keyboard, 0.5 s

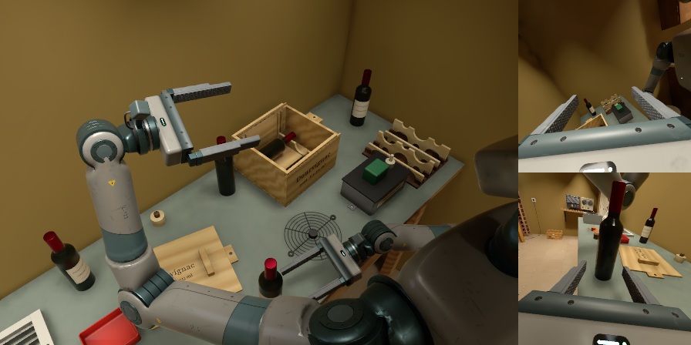R 72 915 443, -88 26 -40, -42 0 91, 86. L -50 462 585, 87 14 46, 42 27 -87, 128. Base. Camera 989, -1 73 68, 100 2 0

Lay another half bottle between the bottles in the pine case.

R> a13 f4 s4
